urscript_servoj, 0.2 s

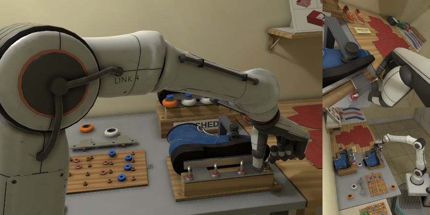R joints 40 9 103 -12 35 -4, 550 -387 74, 1 0 -100, 74 -67 1, 10, tips 25 44 155, 25 89 157, 8 62 104, -14 57 92, -31 57 82. Torso joints 318. Base. Camera -110 -239 516, 90 20 -38, 19 -98 -5
servoj([0.6933, 0.1510, 1.8052, -0.2100, 0.6179, -0.0781])
rq_move(237)
set_thumb([0.025, 0.044, 0.155])
set_index([0.025, 0.089, 0.157])
set_middle([0.008, 0.062, 0.104])
set_ring([-0.014, 0.057, 0.092])
set_little([-0.031, 0.057, 0.082])
set_torso([0.318])
set_base([0.000, 0.000, 0.0000])

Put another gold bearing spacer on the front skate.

servoj([0.6929, 0.1399, 1.7883, -0.2171, 0.6504, -0.0886])
rq_move(238)
set_thumb([0.025, 0.045, 0.155])
set_index([0.025, 0.089, 0.156])
set_middle([0.008, 0.062, 0.105])
set_ring([-0.014, 0.057, 0.094])
set_little([-0.030, 0.056, 0.082])
